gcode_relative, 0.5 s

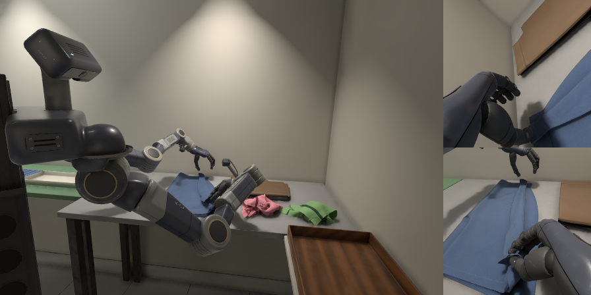R 533 -37 839, -51 47 -72, 67 74 0, 0, tips 15 44 122, 23 58 126, 4 57 126, -12 50 122, -28 52 109. L 740 303 853, 25 4 -97, -76 62 -17, 59, tips 15 -12 124, 21 -85 125, 4 -86 125, -13 -86 122, -27 -87 110. Base. Camera -60 -797 1259, 63 75 -21, 77 -64 2

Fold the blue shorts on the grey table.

T2 G91 G1 X-11.4 Y18.4 Z-28.3 A-0.1 B2.2 C-1.1 S49.7
T2 M100 (thumb) 0.0 3.0 0.1
T2 M100 (index) 0.0 2.7 0.0
T2 M100 (middle) 0.0 4.9 0.1
T2 M100 (ring) 0.0 4.4 0.0
T2 M100 (little) 0.0 4.6 0.1
